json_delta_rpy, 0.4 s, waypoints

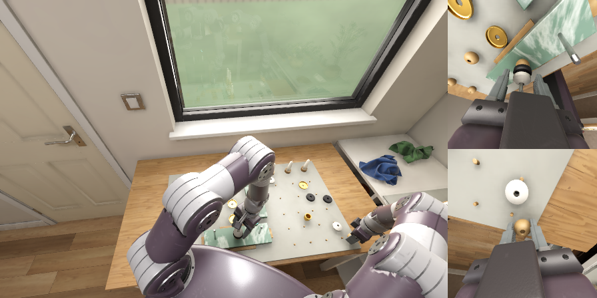R 443 -434 43, 0 0 -100, 81 -58 0, 34. L 299 45 99, -27 16 -95, -51 -86 0, 54. Base. Camera 19 22 905, 64 22 -74, 32 -95 0

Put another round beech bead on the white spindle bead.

{"right": {"position": {"x": -20.9, "y": 92.5, "z": 64.2}, "rotation": {"roll": -0.1, "pitch": 0.2, "yaw": -1.9}, "grip": 0.25}, "left": {"position": {"x": 32.5, "y": -6.4, "z": 50.8}, "rotation": {"roll": -9.0, "pitch": -14.7, "yaw": 1.1}}, "base": {"forward": -0.1, "left": -0.1, "turn_left": 0.0}}
